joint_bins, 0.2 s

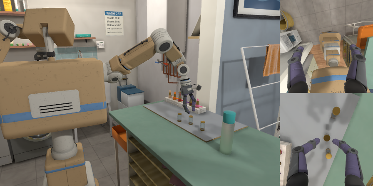R joints 40 137 -88 98 -58 17 -55, -84 -699 93, -24 -11 -97, -42 91 0, 35, tips 0 -26 146, 0 25 146. L joints 144 -12 -128 63 -74 67 -113, 404 70 284, 0 0 -100, 0 -100 0, 126, tips 0 75 146, 0 -74 147. Torso joints 480. Base. Camera -961 -63 501, 90 -34 -27, -36 -93 -2

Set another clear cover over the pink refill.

130 128 124 128 130 127 129 70 128 128 128 128 128 128 128 128 128 128 128 128 128 255 128 128 128 128 128 128 128 128 128 128
